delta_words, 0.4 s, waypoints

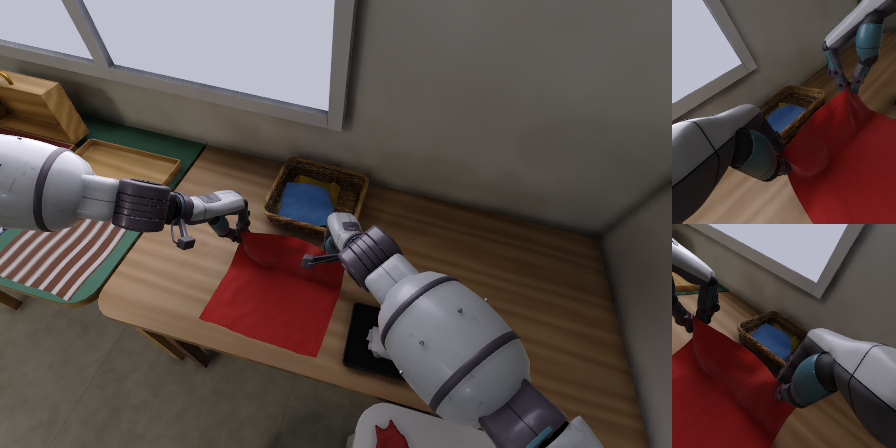R 33 667 391, -16 98 7, 0 -7 100, 0, tips 20 47 154, 30 63 155, 5 60 154. L -185 678 438, 16 99 0, -61 10 -79, 0, tips 20 -51 154, 31 -63 155, 6 -61 154. Base. Camera 777, 6 81 58, 100 -7 0

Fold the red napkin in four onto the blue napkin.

R left 10 up 5 near 25 tipaway 4 tipright 1 open 1t501511497i499493498m501498499 L left 10 near 20 tipaway 4 tipright 1 open 1t503483494i498512495m500503499 B499500500
